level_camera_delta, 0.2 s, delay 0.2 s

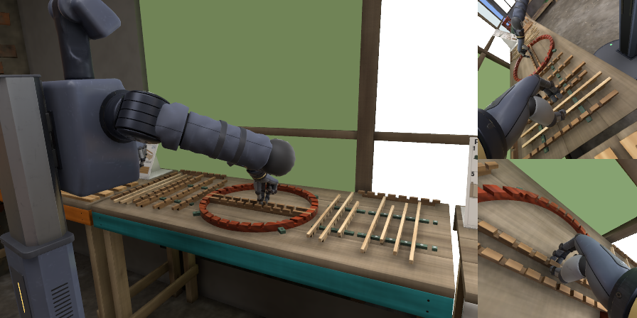R 72 463 1227, -2 100 5, 52 -3 85, 7, tips 15 34 124, 24 56 126, 6 56 125, -10 40 61, -21 38 55. L -473 355 1444, 0 100 0, -79 0 61, 24, tips 15 -27 124, 23 -66 125, 6 -66 125, -10 -40 67, -21 -39 60. Base. Camera 1269, -1 23 97, 100 4 0

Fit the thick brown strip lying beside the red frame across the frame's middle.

R500497499500500500508t500495500i500505500m500505500r500500500l501500500 L500500500500500500499t500500500i500500500m500500500r500500500l501499500
